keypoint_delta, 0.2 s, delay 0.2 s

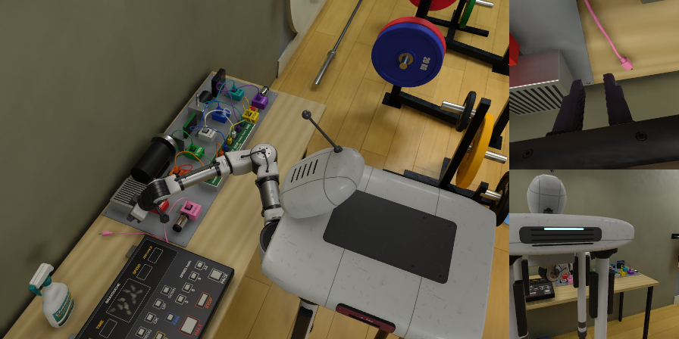R -374 1474 1066, -52 84 17, -30 0 -95, 23. Base. Camera 2415, 3 75 66, 100 -4 0

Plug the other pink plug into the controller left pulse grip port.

R478535521441471441477471437 B500500500
